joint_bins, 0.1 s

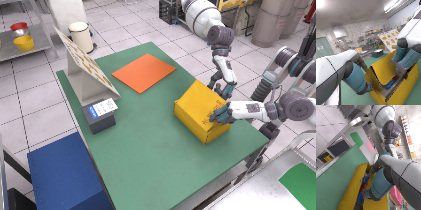R joints 74 51 -85 128 46 -45 -13, 532 -24 114, 46 0 -89, 2 100 1, 28, tips 22 24 153, 22 92 154, 9 54 93. L joints 33 51 -43 122 26 -35 44, 605 90 111, 28 -42 -86, -84 33 -43, 22, tips 22 -31 152, 21 -94 155, 9 -54 92. Torso joints 543. Base. Camera 1068 398 731, -35 -60 -72, -86 52 -1

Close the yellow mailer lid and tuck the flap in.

128 128 128 128 128 128 128 61 128 128 128 128 128 128 128 128 128 128 128 128 128 128 128 128 62 128 128 128 128 128 128 128 128 128 128 128 128 128
